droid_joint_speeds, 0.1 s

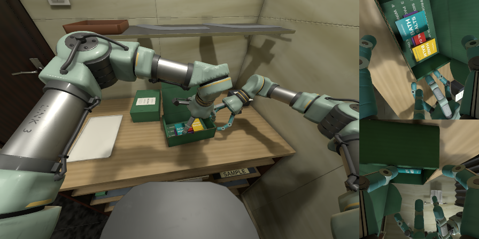R joints 89 43 -94 74 -69 89 7, 542 -162 108, -18 71 -68, -95 6 31, 84, tips 0 -48 145, 44 26 146, -44 25 146. L joints 111 0 -100 98 -126 103 92, 496 -66 165, 41 9 -91, 80 44 41, 142, tips 0 82 146, 71 -41 146, -71 -41 146. Torso joints 258. Base. Head 0 43. Camera 107 -1 518, 73 0 -68, 0 -100 0

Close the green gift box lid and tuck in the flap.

[0.02, -0.04, -0.03, -0.04, -0.03, 0.04, 0.01, 0.40, 0.000, 0.000, 0.000, 0.000, 0.000, 0.000, 0.000, 0.000, 0.000, 0.26, -0.11, -0.26, 0.18, -0.32, 0.08, 0.08, 0.00, 0.000, 0.000, 0.000, 0.000, 0.000, 0.000, 0.000, 0.000, 0.000, -0.001, 0.000, 0.000, 0.00, 0.00, 0.00]
